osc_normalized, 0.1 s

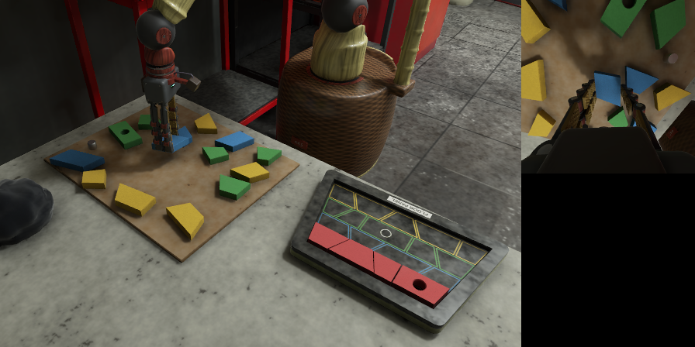R 587 -143 72, 1 0 -100, -90 -43 -1, 50. Base. Camera 1138 609 709, -60 -49 -64, -65 76 2

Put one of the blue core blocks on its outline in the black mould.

[-0.011, 0.098, 0.057, -0.009, 0.002, 0.092, 0.33, 0.000, 0.000, 0.000]
